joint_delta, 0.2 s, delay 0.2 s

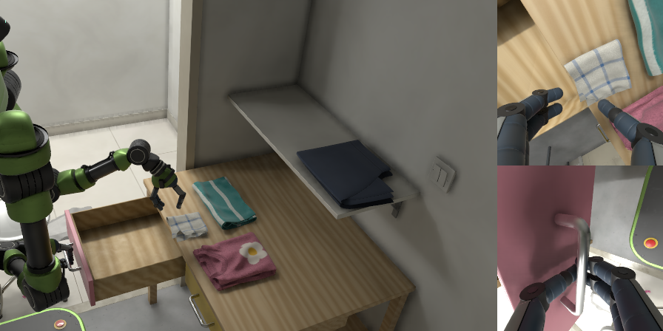R joints -104 -12 86 101 91 107, 214 82 655, 63 11 -77, -76 -13 -64, 0, tips 0 -4 144, 12 2 145, -12 2 146. L joints -18 10 111 15 -71 165, 570 22 855, 13 -14 -98, 80 -56 19, 46, tips 0 32 145, 12 -31 147, -12 -31 147. Torso joints 547. Base. Camera 26 -1356 2104, 43 69 -58, 88 -46 10

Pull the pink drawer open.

R500499500501498500500t500509496i500494497m500493497 L501503493501502499499t500500500i500501500m500501500 B471500500
